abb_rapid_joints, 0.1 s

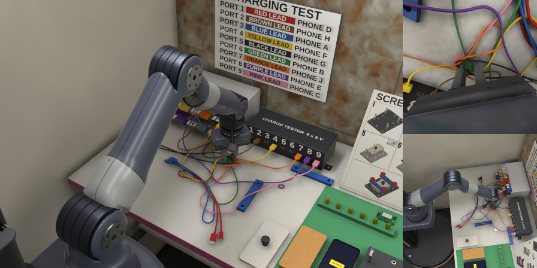R joints 1 60 69 6 48 -54, 620 9 15, 7 8 -99, -76 65 0, 21. Torso joints 505. Base. Camera -325 -537 980, 65 44 -62, 55 -83 -2
MoveAbsJ [1.0,59.6,68.6,6.2,48.0,-54.4], vmax, fine, tool0;
g_MoveTo 20.8;
Set_torso [505.0];
Set_base [0.0,0.0,0.0];

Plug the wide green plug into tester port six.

MoveAbsJ [1.0,60.1,68.7,6.2,47.6,-54.4], vmax, fine, tool0;
g_MoveTo 0.9;
Set_base [0.1,0.0,0.0];
